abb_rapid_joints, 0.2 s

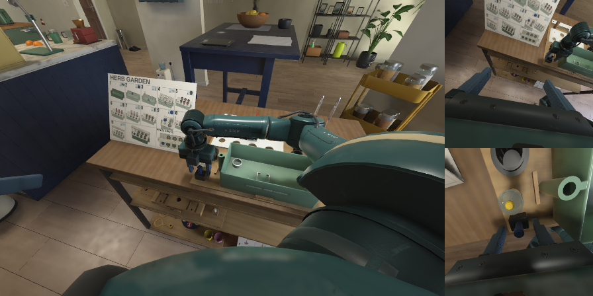R joints 59 43 -69 99 -112 92 102, 458 -201 53, 0 1 -100, -77 -63 0, 56. L joints 119 68 -102 131 -87 52 -158, 429 149 319, 50 -51 -70, -71 -71 1, 110. Torso joints 379. Base. Head -35 44. Camera 97 -48 532, 59 -42 -69, -58 -82 0
T_ROB_R: MoveAbsJ [59.0,43.1,-69.1,99.4,-111.7,91.9,102.4], vmax, fine, tool0;
T_ROB_R: g_MoveTo 55.8;
T_ROB_L: MoveAbsJ [118.7,68.1,-101.6,130.7,-87.3,51.6,-157.9], vmax, fine, tool0;
T_ROB_L: g_MoveTo 110.0;
Set_torso [379.4];
Set_base [0.0,0.0,0.0];
Set_head [-35.1,43.5];

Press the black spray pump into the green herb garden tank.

T_ROB_R: MoveAbsJ [57.3,42.6,-70.0,98.2,-113.3,89.7,102.0], vmax, fine, tool0;
T_ROB_R: g_MoveTo 23.8;
Set_base [0.0,0.1,0.0];
